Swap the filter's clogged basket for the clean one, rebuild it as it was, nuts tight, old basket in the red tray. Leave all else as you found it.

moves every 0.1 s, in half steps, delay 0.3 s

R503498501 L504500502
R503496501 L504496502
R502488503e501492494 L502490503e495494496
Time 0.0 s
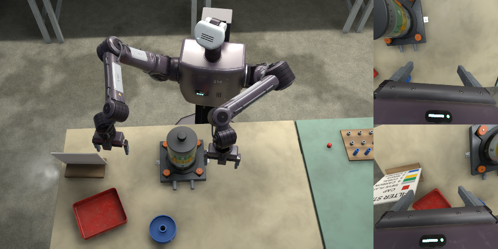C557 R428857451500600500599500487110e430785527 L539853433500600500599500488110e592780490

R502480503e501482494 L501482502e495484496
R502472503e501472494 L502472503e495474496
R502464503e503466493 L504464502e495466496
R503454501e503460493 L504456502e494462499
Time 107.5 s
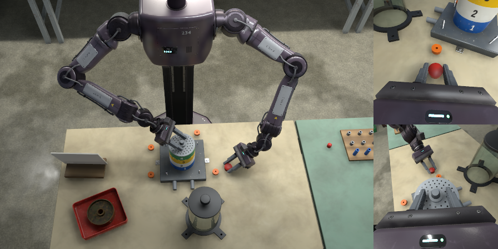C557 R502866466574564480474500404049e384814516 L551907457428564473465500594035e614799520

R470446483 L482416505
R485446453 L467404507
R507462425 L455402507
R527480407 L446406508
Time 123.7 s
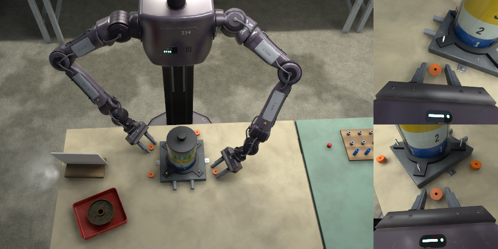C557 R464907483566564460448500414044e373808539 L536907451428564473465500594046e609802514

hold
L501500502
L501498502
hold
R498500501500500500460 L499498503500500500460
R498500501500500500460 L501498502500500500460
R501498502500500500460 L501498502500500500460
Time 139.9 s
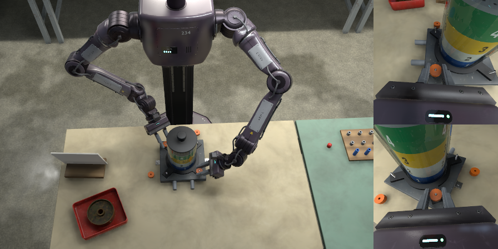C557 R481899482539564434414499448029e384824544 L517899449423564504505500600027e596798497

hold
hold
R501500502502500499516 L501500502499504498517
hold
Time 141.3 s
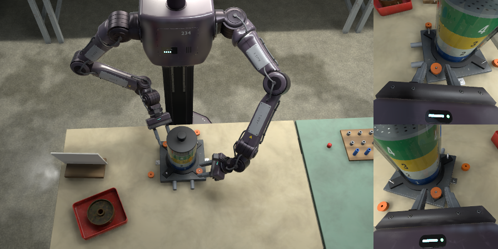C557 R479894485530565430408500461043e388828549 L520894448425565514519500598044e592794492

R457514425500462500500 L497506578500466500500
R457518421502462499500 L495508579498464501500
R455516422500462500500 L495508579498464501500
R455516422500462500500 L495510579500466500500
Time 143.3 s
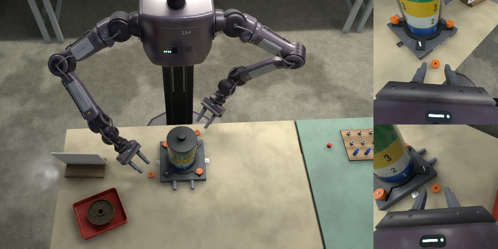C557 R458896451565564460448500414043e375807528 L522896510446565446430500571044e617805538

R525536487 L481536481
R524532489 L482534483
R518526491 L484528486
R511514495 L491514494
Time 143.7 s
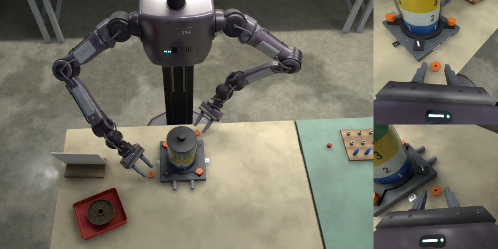C557 R463903448565564460448500414043e380813525 L518903505446565446430500571044e613811534

hold
L499500503
hold
hold
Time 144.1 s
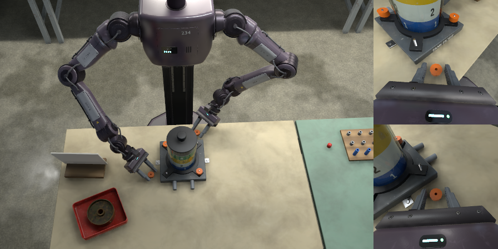C557 R465907447565564460448500414043e383817523 L516907503446565446430500571044e611814533

L501498502498500501500
R499500503500500500460 L501498502498500501460
R499498503500500500460 L501498502500500500460
R499498503500500500460 L499498503500500500460
R500498500499500498463
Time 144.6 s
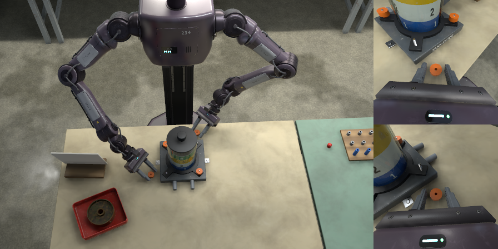C557 R465907447565564460448500414043e383817523 L516907503446564446430500571044e610814533

L499500503500500500470
R501500502500500500500
R501486502 L500486500
R502462503 L502462499
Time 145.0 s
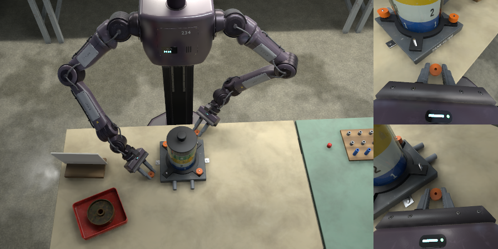C557 R465907447566564460448500414027e383817523 L516907504446564446430500571028e611814533

R516440499500494500500 L502442485
R539428499500486500500 L500430462500498500500
R562432497500480500500 L498434437500496500500
R578446496500476500500 L499448420500496500500
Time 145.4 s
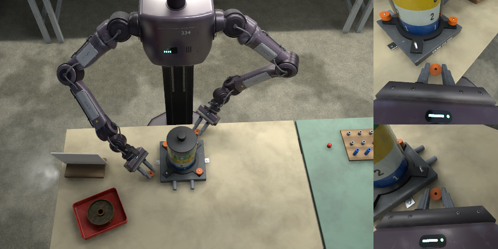C557 R465904447566564460448500415027e381815524 L516903503446565446430500571028e612812533

R572476497500478500500 L499478427
R545516500500484500500 L500516455498498501500
R523528502 L500528481
L499514498
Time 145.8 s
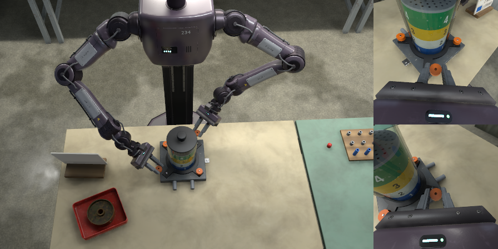C557 R480889446571564471462500407027e384813516 L516889488447565445428500569028e616803531

L499502503
R498500504
hold
hold
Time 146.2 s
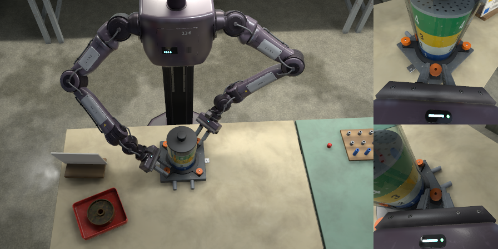C557 R484893446572564475467500406027e387816514 L516893484447564444427500569028e615805529

hold
R500500500
R498504501 L499504503
R498510501 L499510503
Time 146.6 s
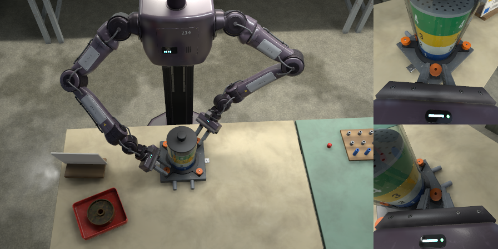C557 R484893446572564475467500406027e387816514 L516893484447564444427500569028e615805529

R499514503 L499514503
R501514502 L501514502
R499514503 L501514502
R499512503 L498512501
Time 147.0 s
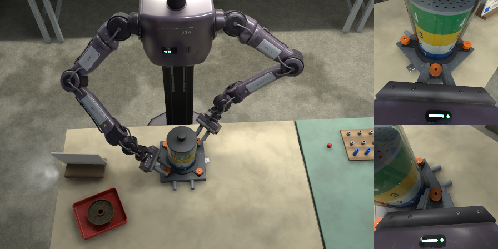C557 R484895446572564475467500406027e388816514 L516895484447564444427500569028e614806529

R501506502
hold
hold
R501500502500498500510 L500500500500500500510
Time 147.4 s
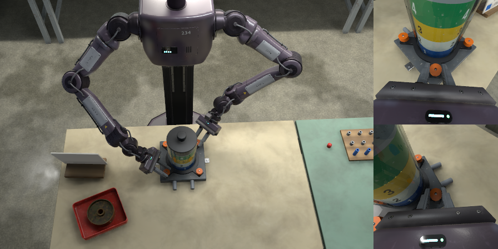C557 R484898446572564474467500406027e389818514 L516898484447564444427500569028e613808528

R501500502500498500505 L500500500500500500504
hold
hold
hold
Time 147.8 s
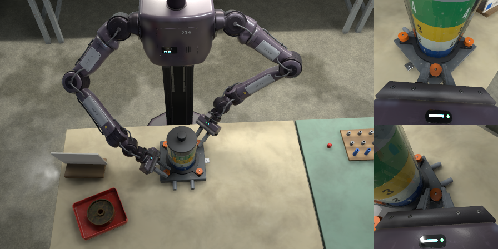C557 R484898446572564475467500406027e389818514 L516898484447564444427500569028e613808528

hold
hold
hold
R507500496 L489500498
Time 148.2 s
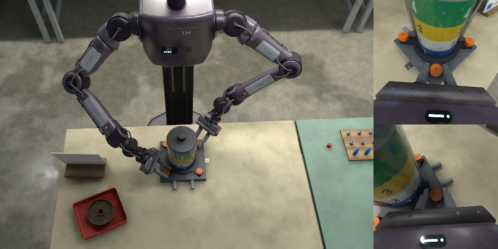C557 R484898446573564475467500405032e389818513 L516898484447564444427500569032e613808528

R522502482 L468504487
R525502487 L472504478
R519500507 L494502480
R492500524 L525500498
R455498533 L550498535
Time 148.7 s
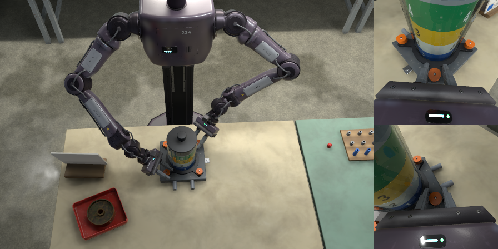C557 R487899445573564476468501405032e391819512 L512898482448564444427501568033e611810527

R443498526 L552502552
R464498504 L524502542e507494512
R506500480 L484502508
R547500466 L453500466
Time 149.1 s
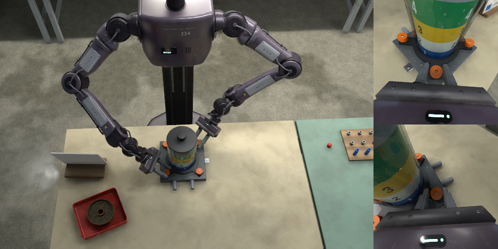C557 R480899448572564475467500406032e387817515 L518899486447564445428500569032e614807530

R554498477 L452500454
R533496503 L479498463
R493496523 L518498495
R454498536 L550498537
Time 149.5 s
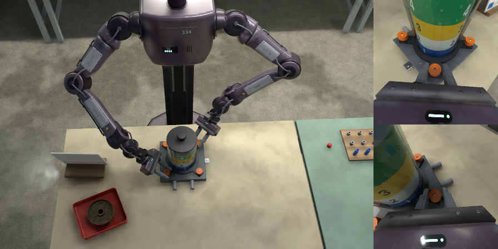C557 R487899444573564476468501405032e392819511 L513899482448564444427500568032e611810526

R443500526 L552500552
R463500502 L523500540
R505500478 L482500509
R547500466 L451502467
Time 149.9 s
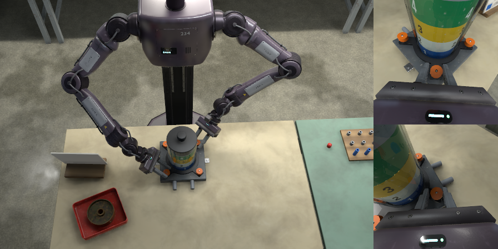C557 R481899447572564474467500406032e389817514 L517899485447564445428499569033e613808528

R557498478 L450500454
R534496502 L481498462
R494496525 L520498494
R452498537 L551496536e527470523
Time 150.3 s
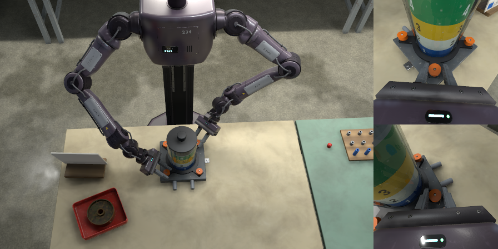C557 R486899445573564476469501405033e390818512 L514899483448564443427501568033e612810528

R443500526500500500500 L553498550
R466500502 L522498538
R505500478 L482500509
R547500466 L451502467
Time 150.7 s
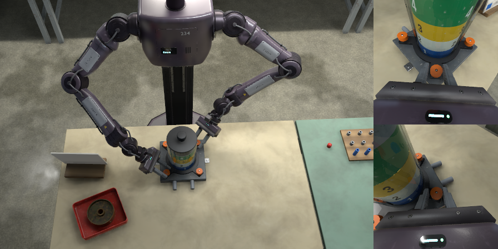C557 R481899447572564474467500406032e388817514 L517899485447564445428499569033e613808528

R554500477 L450502451
R533498503 L479500463
R493498526 L518498495
R454498536 L550496537
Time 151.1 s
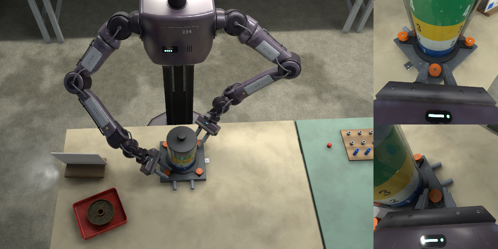C557 R486899445573564476468500405032e391818512 L514899483448564443427501568033e612809528

R445498525 L553500554
R466498502 L524500542
R506498480 L482502509
R545500467 L450502465
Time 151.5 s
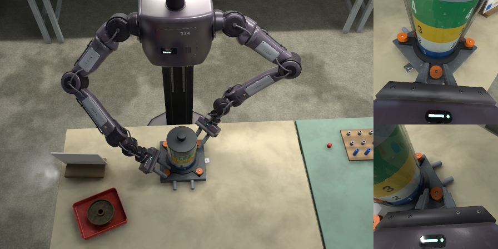C557 R480899448572564474467500406032e387816515 L518899486447564444427500569032e614807530

R555500479 L451500453
R534498502 L480498465
R493498526 L521496496e511482498
R454498539 L550496537
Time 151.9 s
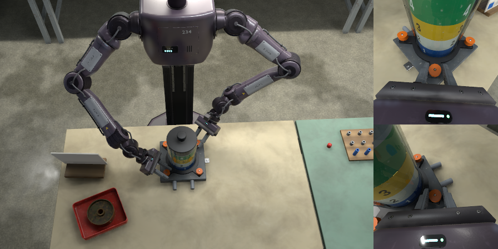C557 R486899445573564476468500405032e390818512 L514899483448564443427501568033e612810528

R443500526 L551500551
R465500501 L523500540
R504500481 L482500509
R546498468 L451502467
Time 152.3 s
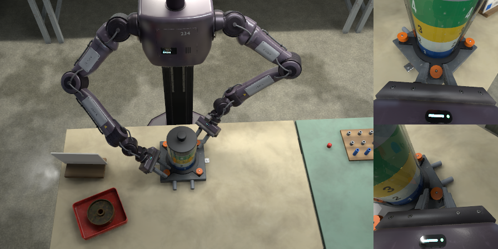C557 R481899447572564474467499406033e388817514 L517899485447564445428499569033e613808528

R555500479 L451500453
R534498502 L480498465
R494498525 L520498494
R452498537 L550498537
